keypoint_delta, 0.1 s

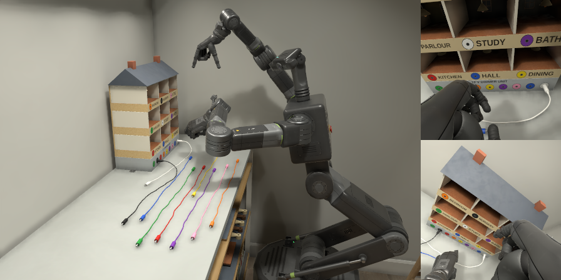R -21 155 1611, 0 100 0, -95 0 30, 72, tips 15 -12 123, 15 106 124, 6 44 74, -10 40 66, -21 39 60. L -73 494 1654, -6 86 51, 99 0 12, 11, tips 18 -29 106, 17 -66 108, 6 -43 74, -10 -40 66, -21 -39 59. Base. Camera 602, 0 30 95, 100 1 0

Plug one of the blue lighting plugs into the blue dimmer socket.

R500500499t500500500i500500500m500500500r500500500l500500501 L500500499499500501499500501t500500500i500500500m500500500r500500500l500500500 B505483542
